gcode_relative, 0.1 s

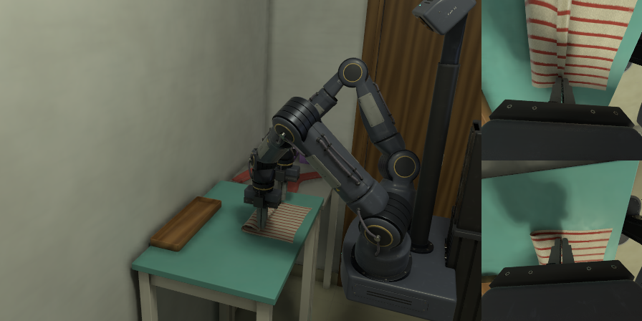R 443 -171 34, 0 0 -100, -100 -1 0, 3. L 441 51 34, 0 0 -100, -100 -1 0, 2. Base. Camera 20 1272 744, 35 -87 -36, -92 -38 1

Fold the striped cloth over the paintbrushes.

T1 G91 G1 X0.0 Y0.0 Z0.0 A0.0 B0.0 C0.0 S9.3
T2 G91 G1 X0.0 Y0.0 Z0.0 A0.0 B0.0 C0.0 S10.2
